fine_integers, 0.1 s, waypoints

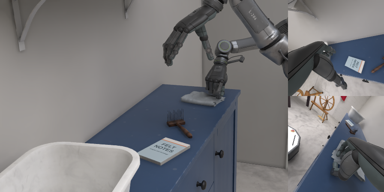R 422 -484 -3, 4 6 -100, 55 83 7, 11, tips 21 35 128, 21 76 129, 8 52 89, -12 48 78, -25 46 71. L 708 27 330, 0 0 -100, -100 0 0, 114, tips 18 13 147, 25 -124 148, 5 -124 149, -15 -125 145, -33 -123 122. Camera 1033 1193 608, -14 -94 -31, -98 17 -6
42240,-48421,-253,9045,29844,1090,1103,2052,3518,12800,2087,7614,12912,782,5187,8871,-1168,4821,7850,-2505,4632,7087,70834,2652,32973,22208,-22217,-42,11420,1790,1258,14702,2510,-12407,14843,476,-12448,14911,-1495,-12530,14465,-3343,-12295,12239

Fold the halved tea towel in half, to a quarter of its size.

42484,-48050,-374,8966,29836,1071,391,2052,3918,12800,2117,6929,13006,779,5190,8884,-1171,4818,7851,-2513,4640,7055,70846,2602,32983,22212,-22216,-31,11420,1790,1258,14702,2510,-12407,14843,476,-12448,14911,-1495,-12530,14465,-3343,-12295,12239
